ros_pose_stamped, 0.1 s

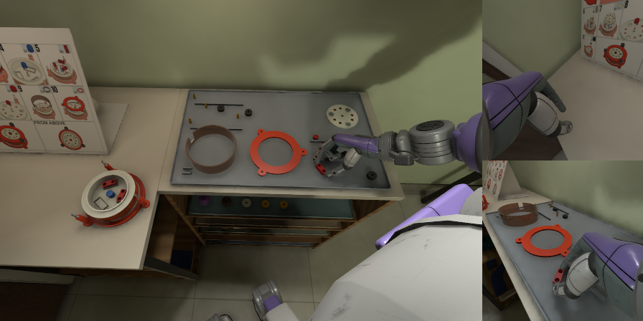R 271 -358 20, 0 50 -87, 100 4 2, 14, tips 15 27 124, 16 69 125, 6 44 73, -10 40 65. L 511 364 133, 0 0 -100, -71 -71 0, 9, tips 15 -29 124, 15 -64 125, 7 -43 74, -10 -40 66. Base. Head -29 60. Camera 131 -33 532, 44 -25 -86, -49 -87 0
right_pose: {position: {x: 0.2715, y: -0.3580, z: 0.0203}, orientation: {x: -0.668, y: -0.699, z: -0.186, w: 0.177}}
right_gripper: {position: 0.0143}
right_thumb: {thumb_x: 0.0151, thumb_y: 0.0269, thumb_z: 0.1245}
right_index: {index_x: 0.0155, index_y: 0.0687, index_z: 0.1252}
right_middle: {middle_x: 0.0064, middle_y: 0.0437, middle_z: 0.0732}
right_ring: {ring_x: -0.0101, ring_y: 0.0404, ring_z: 0.0653}
left_pose: {position: {x: 0.5114, y: 0.3640, z: 0.1335}, orientation: {x: -0.924, y: 0.382, z: -0.001, w: 0.000}}
left_gripper: {position: 0.0095}
left_thumb: {thumb_x: 0.0148, thumb_y: -0.0291, thumb_z: 0.1240}
left_index: {index_x: 0.0152, index_y: -0.0640, index_z: 0.1254}
left_middle: {middle_x: 0.0067, middle_y: -0.0431, middle_z: 0.0738}
left_ring: {ring_x: -0.0099, ring_y: -0.0400, ring_z: 0.0660}
base: {forward: 0.0000, left: 0.0000, turn_left: 0.000}
head: {pan: -0.510, tilt: 1.041}

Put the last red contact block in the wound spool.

right_pose: {position: {x: 0.2715, y: -0.3580, z: 0.0223}, orientation: {x: -0.668, y: -0.699, z: -0.186, w: 0.177}}
right_gripper: {position: 0.0000}
right_thumb: {thumb_x: 0.0159, thumb_y: 0.0347, thumb_z: 0.1227}
right_index: {index_x: 0.0161, index_y: 0.0612, index_z: 0.1234}
right_middle: {middle_x: 0.0064, middle_y: 0.0437, middle_z: 0.0709}
right_ring: {ring_x: -0.0101, ring_y: 0.0404, ring_z: 0.0629}
left_pose: {position: {x: 0.5111, y: 0.3639, z: 0.1335}, orientation: {x: -0.924, y: 0.383, z: 0.000, w: 0.001}}
left_gripper: {position: 0.0089}
left_thumb: {thumb_x: 0.0149, thumb_y: -0.0290, thumb_z: 0.1240}
left_index: {index_x: 0.0152, index_y: -0.0635, index_z: 0.1254}
left_middle: {middle_x: 0.0067, middle_y: -0.0432, middle_z: 0.0736}
left_ring: {ring_x: -0.0099, ring_y: -0.0400, ring_z: 0.0658}
base: {forward: 0.0000, left: 0.0001, turn_left: 0.000}
head: {pan: -0.511, tilt: 1.040}
